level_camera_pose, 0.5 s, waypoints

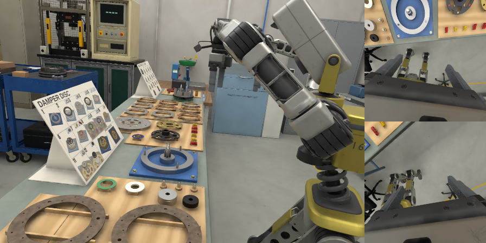R 372 180 1208, 0 100 0, 38 0 92, 110. L 141 152 958, 0 100 0, 38 0 92, 110. Base. Camera 457, 2 30 95, 100 -8 0
R593545552500600500538500592110 L535538490500600500538500592110 B500500500

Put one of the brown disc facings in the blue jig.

B561495415
